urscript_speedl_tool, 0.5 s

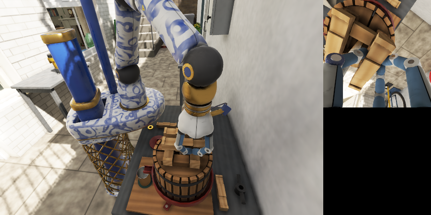R 64 355 279, -2 100 5, -16 4 -99, 21, tips 0 -28 147, 6 12 140, -6 12 140. Base. Camera 701, -4 58 81, 100 8 0

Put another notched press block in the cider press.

speedl(in_tool([-0.011, 0.003, 0.030, 0.01, 0.00, 0.01]), a=5)
rq_move(244)
set_thumb([0.000, 0.000, 0.000])
set_index([0.000, 0.000, 0.000])
set_middle([0.000, 0.000, 0.000])
set_base([0.000, 0.000, 0.000])
